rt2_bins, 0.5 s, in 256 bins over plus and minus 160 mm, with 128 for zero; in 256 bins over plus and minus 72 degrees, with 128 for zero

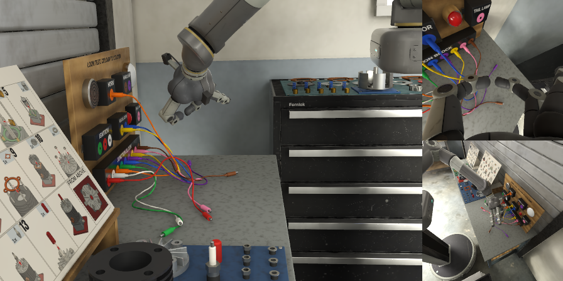R 628 -56 172, 35 -60 -72, -61 -73 31, 8, tips 0 -17 158, 30 124 157, 0 15 160, -30 125 157. Base. Camera 275 1131 411, 22 -94 -24, -97 -22 -3

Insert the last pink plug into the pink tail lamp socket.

0 125 76 74 130 125 87 241 128 128 128 128 128 128 128 128 128 128 128 128 128 128 128
